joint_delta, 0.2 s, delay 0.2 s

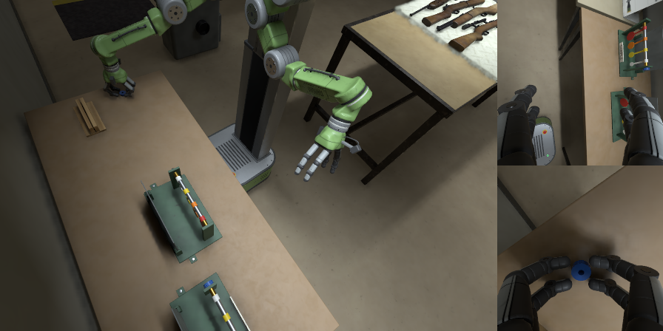R joints 13 4 48 24 26 -89 -132, 521 -295 2, 0 0 -100, -82 57 0, 24, tips 18 -20 131, 18 20 131, -18 19 131, -18 -20 131. L joints 85 -37 76 77 64 -119 138, 218 588 261, 43 27 -86, 90 -13 41, 126, tips 18 74 147, 18 -74 147, -18 -74 147, -18 74 147. Torso joints 848. Base. Camera 703 715 948, -39 -33 -86, -78 62 12

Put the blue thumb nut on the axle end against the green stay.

R499505489498495511497498t500503500i500498500m500497500r500502500 B500500500
